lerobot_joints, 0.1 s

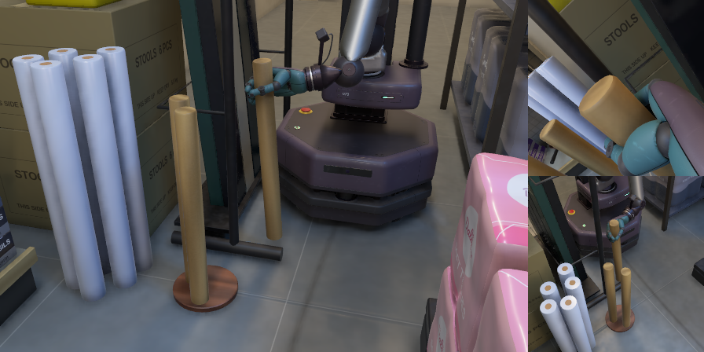R joints -12 31 -16 126 83 -65 58, 471 -226 502, 77 -59 -25, -61 -79 0, 0, tips 15 37 120, 19 53 122, 5 46 121, -12 55 120, -28 66 108. Torso joints 140. Camera 1540 86 873, -85 -22 -47, -25 97 0
{"j1.pos": -12.1, "j2.pos": 30.7, "j3.pos": -16.2, "j4.pos": 125.8, "j5.pos": 83.0, "j6.pos": -65.2, "j7.pos": 57.6, "grip.pos": 0, "thumb_x.pos": 14.8, "thumb_y.pos": 37.0, "thumb_z.pos": 120.4, "index_x.pos": 18.9, "index_y.pos": 52.6, "index_z.pos": 122.5, "middle_x.pos": 5.1, "middle_y.pos": 45.9, "middle_z.pos": 120.7, "ring_x.pos": -12.0, "ring_y.pos": 54.9, "ring_z.pos": 120.1, "little_x.pos": -27.5, "little_y.pos": 65.8, "little_z.pos": 108.4, "t1.pos": 140.3}

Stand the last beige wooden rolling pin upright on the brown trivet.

{"j1.pos": -9.4, "j2.pos": 35.6, "j3.pos": -16.8, "j4.pos": 120.0, "j5.pos": 76.1, "j6.pos": -60.6, "j7.pos": 58.7, "grip.pos": 0, "thumb_x.pos": 19.5, "thumb_y.pos": 62.6, "thumb_z.pos": 109.3, "index_x.pos": 19.3, "index_y.pos": 38.5, "index_z.pos": 116.4, "middle_x.pos": 5.1, "middle_y.pos": 45.6, "middle_z.pos": 120.7, "ring_x.pos": -12.0, "ring_y.pos": 53.8, "ring_z.pos": 119.6, "little_x.pos": -26.6, "little_y.pos": 63.2, "little_z.pos": 108.5, "t1.pos": 140.5}
